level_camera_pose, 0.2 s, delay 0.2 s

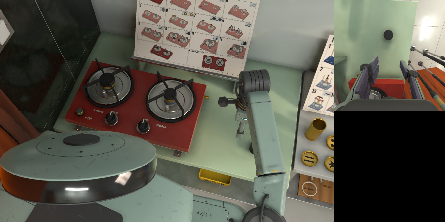R 194 994 504, 0 100 0, -25 0 -97, 54. Base. Camera 1918, -4 87 49, 100 5 0
R548749376500600500475500403054 B500500500

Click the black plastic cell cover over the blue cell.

R566760372
